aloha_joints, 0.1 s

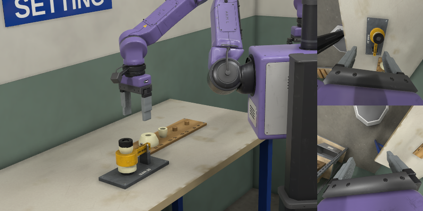R joints 144 35 68 119 103 99 -138, 351 -77 283, 0 0 -100, 0 100 0, 94. L joints 155 -7 -97 137 47 -66 -142, 81 512 209, 0 0 -100, 71 70 0, 75. Torso joints 720. Base. Camera -1397 468 697, 95 -1 -30, -3 -100 -4
[2.712, -0.125, -1.687, 2.397, 0.816, -1.153, -2.473, 0.80, 2.517, 0.607, 1.194, 2.069, 1.806, 1.732, -2.414, 1.00, 0.720, 0.000, 0.000, 0.000]

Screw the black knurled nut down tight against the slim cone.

done
